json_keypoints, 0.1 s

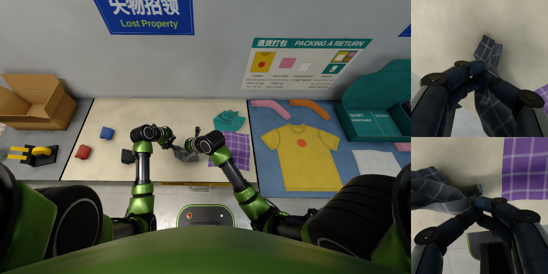R 422 45 1006, 28 -1 -96, -5 -100 0, 0, tips 0 -6 145, 12 4 147, -12 2 145. L 475 198 952, 7 -1 -100, 65 -76 6, 0, tips 0 5 144, 12 -2 146, -12 -3 147. Base. Head 0 62. Camera 97 1 1754, 47 0 -88, 0 -100 0
{"right": {"points": [388.8, 46.2, 1121.4, 422.8, 55.0, 1006.2, 421.9, 35.0, 1006.2], "thumb": [0.0, -6.1, 144.9], "index": [11.5, 4.1, 146.6], "middle": [-11.5, 2.5, 145.4]}, "left": {"points": [467.2, 199.8, 1072.0, 481.9, 190.5, 952.9, 468.9, 205.7, 951.8], "thumb": [0.0, 4.7, 143.9], "index": [11.5, -1.6, 146.4], "middle": [-11.5, -3.5, 146.5]}, "base": [0.0, 0.0, 0.000], "head": [0.000, 1.084]}

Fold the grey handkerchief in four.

{"right": {"points": [393.1, 50.7, 1133.6, 428.0, 58.9, 1018.7, 427.0, 38.9, 1018.7], "thumb": [0.0, 23.1, 125.5], "index": [11.5, -19.3, 133.0], "middle": [-11.5, -18.6, 132.8]}, "left": {"points": [461.3, 211.9, 1097.1, 477.7, 202.8, 978.1, 463.5, 216.8, 976.8], "thumb": [0.0, -23.4, 124.9], "index": [11.5, 22.2, 131.4], "middle": [-11.5, 20.9, 132.3]}, "base": [0.1, 0.2, 0.000], "head": [0.003, 1.083]}
